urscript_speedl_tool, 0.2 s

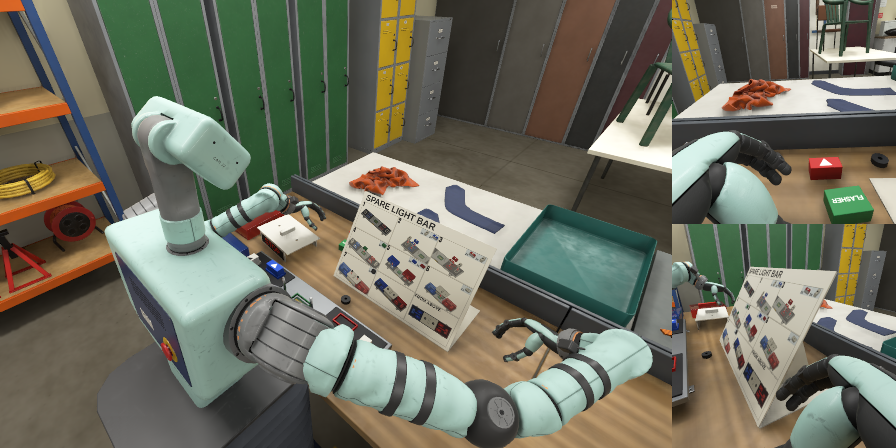R 357 649 463, -70 71 4, 6 0 100, 49, tips 12 8 105, 18 70 106, 3 70 105. L -67 686 989, 61 75 -25, -37 0 -93, 52, tips 13 -7 105, 18 -71 105, 3 -72 105. Base. Camera 806, -1 57 82, 100 1 0

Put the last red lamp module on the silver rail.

speedl(in_tool([0.000, 0.000, 0.000, 0.00, 0.00, 0.00]), a=5) # right
rq_move(100) # right
set_thumb([0.000, 0.000, 0.000]) # right
set_index([0.000, 0.000, 0.000]) # right
set_middle([0.000, 0.000, 0.000]) # right
speedl(in_tool([0.032, -0.175, 0.148, -0.36, -0.16, 0.40]), a=5) # left
rq_move(90) # left
set_thumb([0.000, 0.000, 0.000]) # left
set_index([0.000, 0.000, 0.000]) # left
set_middle([0.000, 0.000, 0.000]) # left
set_base([0.000, 0.000, 0.00])
